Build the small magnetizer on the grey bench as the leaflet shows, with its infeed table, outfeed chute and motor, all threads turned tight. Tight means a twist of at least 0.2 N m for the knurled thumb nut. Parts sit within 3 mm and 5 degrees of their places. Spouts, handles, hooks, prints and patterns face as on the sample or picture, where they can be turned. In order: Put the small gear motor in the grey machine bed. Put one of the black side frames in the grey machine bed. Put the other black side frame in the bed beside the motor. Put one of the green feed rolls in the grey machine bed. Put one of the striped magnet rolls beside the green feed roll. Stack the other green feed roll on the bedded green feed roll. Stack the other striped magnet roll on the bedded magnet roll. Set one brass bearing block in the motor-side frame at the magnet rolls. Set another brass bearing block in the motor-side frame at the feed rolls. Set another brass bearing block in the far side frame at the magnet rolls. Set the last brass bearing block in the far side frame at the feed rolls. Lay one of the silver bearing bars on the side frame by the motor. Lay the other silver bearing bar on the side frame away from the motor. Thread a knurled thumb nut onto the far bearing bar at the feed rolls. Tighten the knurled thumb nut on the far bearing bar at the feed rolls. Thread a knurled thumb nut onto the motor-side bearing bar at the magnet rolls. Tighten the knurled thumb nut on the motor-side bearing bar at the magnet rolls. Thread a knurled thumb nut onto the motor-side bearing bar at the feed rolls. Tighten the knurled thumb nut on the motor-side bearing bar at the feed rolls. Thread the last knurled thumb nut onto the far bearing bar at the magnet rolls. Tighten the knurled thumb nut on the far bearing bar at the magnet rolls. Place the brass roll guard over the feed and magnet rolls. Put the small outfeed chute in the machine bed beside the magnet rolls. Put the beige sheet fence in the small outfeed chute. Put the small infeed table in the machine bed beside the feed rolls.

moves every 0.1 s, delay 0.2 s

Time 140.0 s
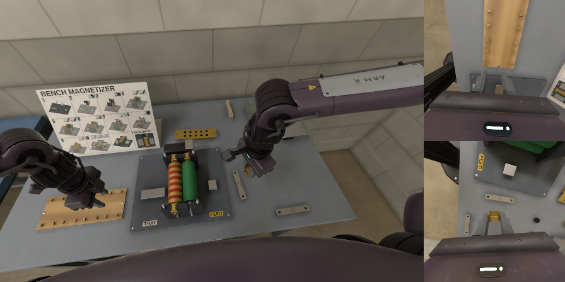C554 R529631312500600500457500590025e597534303 L412647296500600500487500599032e371549241

R454489477500509501500e450483512
R454491477501509501500e450488509
R455495476500509500500e449498508
R456500477500509500500e450506507
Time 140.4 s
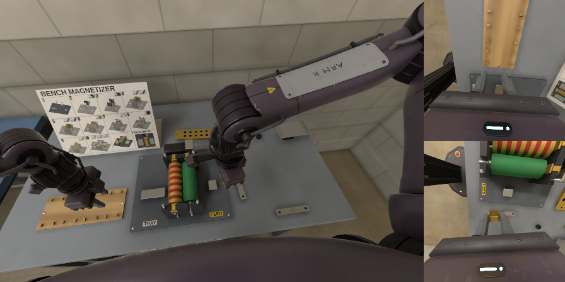C554 R512626303501600500468501595025e576528311 L412647296500600500487500599032e371549241

R461512479500508501500e453512505
R468522482500507501500e459516503
R481525489
R493522495
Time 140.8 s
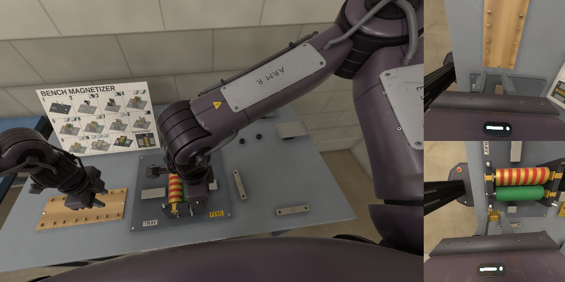C554 R490627293501600500483500599025e554529314 L412647296500600500487500599032e372549242

R500513498500501501500
hold
hold
hold
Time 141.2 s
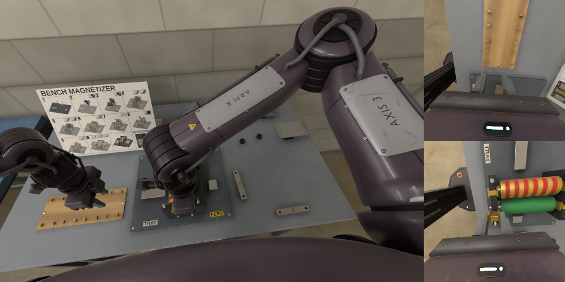C554 R484636290500600500487500599025e546535314 L412647296500600500487500599032e372549241

hold
hold
hold
R503499500
